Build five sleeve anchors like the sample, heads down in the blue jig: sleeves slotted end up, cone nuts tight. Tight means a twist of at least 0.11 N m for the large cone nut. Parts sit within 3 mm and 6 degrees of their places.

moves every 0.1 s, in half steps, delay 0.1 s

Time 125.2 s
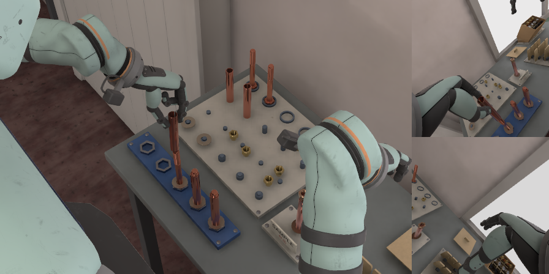C551 R554680373500600500580500560081t513490603i518589604m503590605e526686305 L485700424511597478410500456005t513473604i513450606m506462553e388664443

L499506498
L499506498
L499506498
L499504498
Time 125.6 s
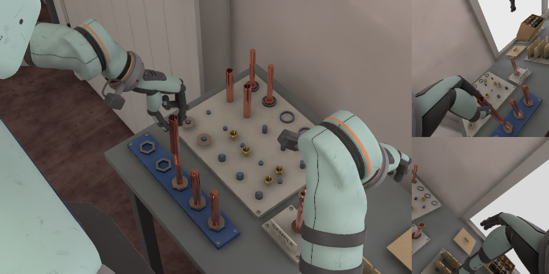C551 R554680373500600500580500560081t513490603i518589604m503590605e526686305 L485702424511597478410500456005t514473604i513450606m506462553e387665442

L499504498
Lt500493498
hold
L501500497
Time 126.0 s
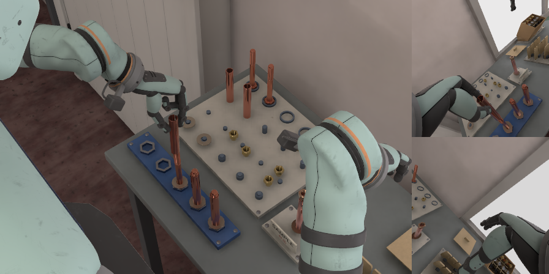C551 R554680373500600500580500560081t513490603i518589604m503590605e526686305 L485702424511597478410500456005t514473604i513450606m506462553e387665442

hold
L498498497
L498494497
L499486498
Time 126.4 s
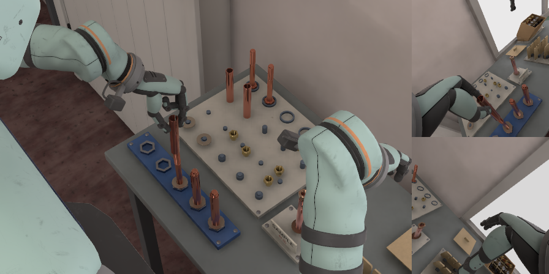C551 R554680373500600500580500560081t513490603i518589604m503590605e527686305 L485702424511597479410500456005t514473604i513450606m506462553e387665442

L500480500
L502480499
L504482500
L506482503
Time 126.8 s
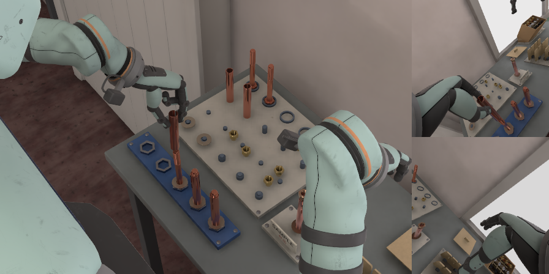C551 R554680373500600500580500560081t513490603i518589604m503590605e526686305 L485699424511597478410500456005t514473604i513450606m506462553e388664443

L506486503
L508488502
hold
hold
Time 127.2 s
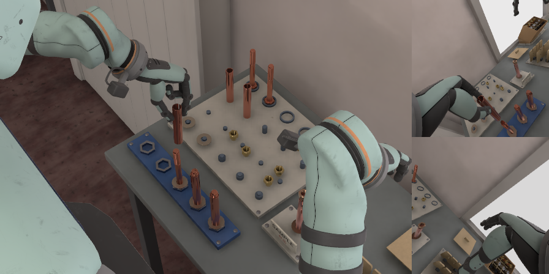C551 R554680373500600500580500560081t513490603i518589604m503590605e526686305 L487697425511597479410500456005t514473604i513450606m506462553e390662445

hold
hold
L491500491501500497500
L483506486
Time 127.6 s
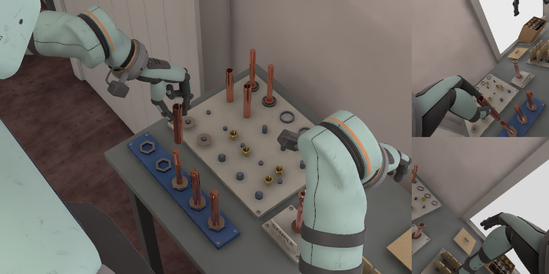C551 R554680373500600500580500560081t513490603i518589604m503590605e526686305 L487697425511597479410501456005t514473604i513450606m506462553e390662445

L487510489
L495512496
L501510497
L501508497
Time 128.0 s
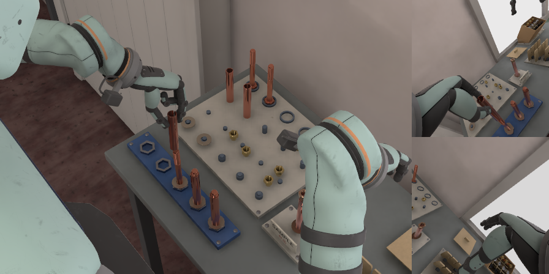C551 R554680373500600500580500560081t513490603i518589604m503590605e526686305 L485700424512597479410502456005t514473604i513450606m506462553e387664443

L499508498t499493498i502509497
L499506498
L498504497
L498504497
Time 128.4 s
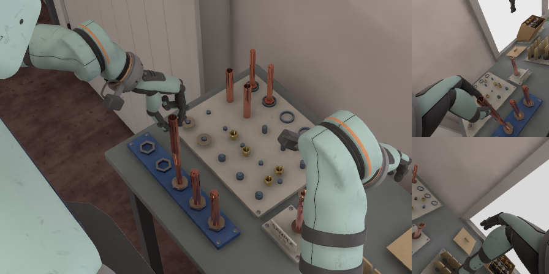C551 R554680373500600500580500560081t513490603i518589604m503590605e526686305 L485702424512597479410501456005t512474604i514450606m506462553e387665442

hold
hold
hold
L499506498499500498500t502492498
L499518498
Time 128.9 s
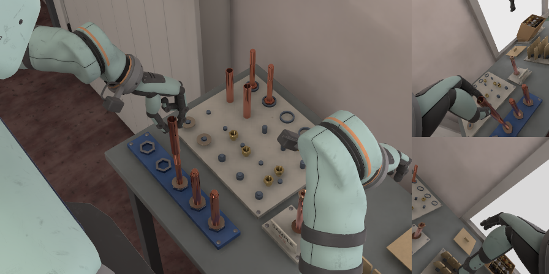C551 R554680373500600500580500560081t513490603i518589604m503590605e526686305 L485703424512597479410501456005t512474604i514450606m506462553e386665441

L499534498501500497500
L496544497
L496548497500500496500
L497550499
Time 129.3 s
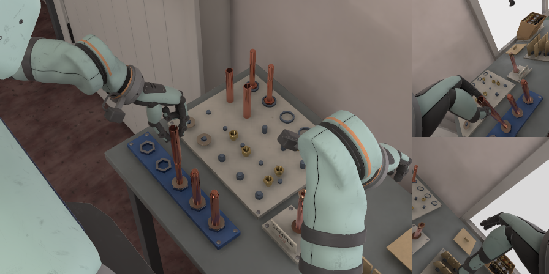C551 R554680373500600500580500560081t513490603i518589604m503590605e526686305 L484710424514597478410503456005t512474604i514450606m506462553e385669438

L497550499
L499548498
L499536498
L499522498501498497500
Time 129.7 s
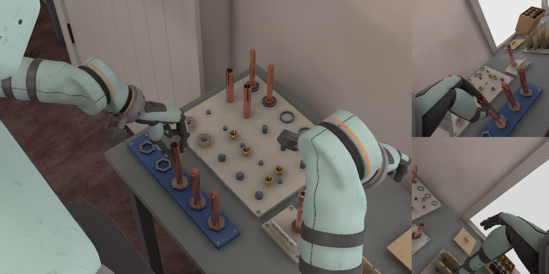C551 R554680373500600500580500560081t513490603i518589604m503590605e526686305 L484722424515596478410504456005t513474604i514450606m506462553e383674433

L498512497
L499506498500500500500
L501502497
Lt502492498i500508497
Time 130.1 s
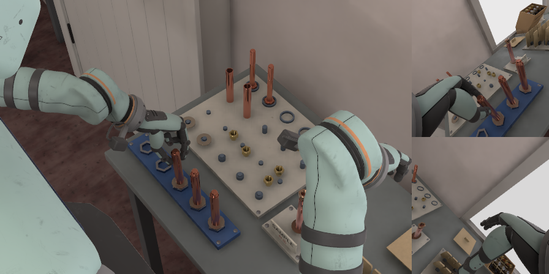C551 R554680373500600500580500560081t513490603i518589604m503590605e526686305 L484726424516596478411505455005t513474604i514450606m506462553e383675431

hold
L499496498
Lt502494498i501506498
Lt500498500i500502500
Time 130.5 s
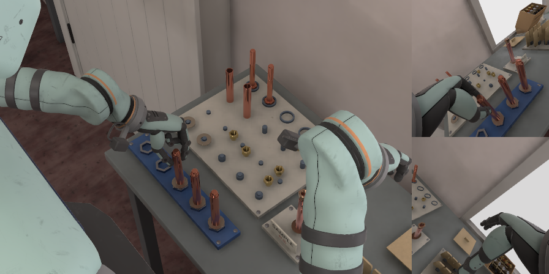C551 R554680373500600500580500560081t513490603i518589604m503590605e526686305 L484726424516596478411505455005t513474604i513450605m506462553e383675431

L499494498t499500500i500499500
Lt499501500i500499500
L499492498t499502500i500498500
L499488498t500503500i500498500
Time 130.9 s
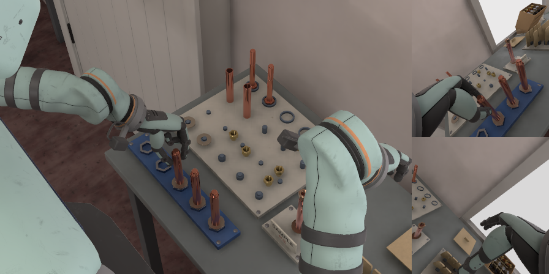C551 R554680373500600500580500560081t513490603i518589604m503590605e526686305 L484726424516596478411505455007t513475604i513449606m506462553e383675431

L501482497t500506500i500493500m500500501
L500468496i500493500m500499503
L499456498t500503500m500501506
L499462498m500500505
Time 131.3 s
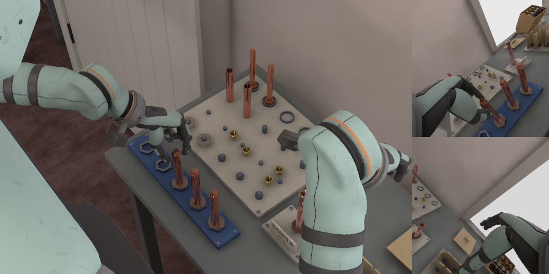C551 R554680373500600500580500560081t513490603i518589604m503590605e526686305 L484722424516596478411505455014t513480604i513443606m506462554e383674433

L499474498m500500505
L499486498m500501504
L499494498
hold
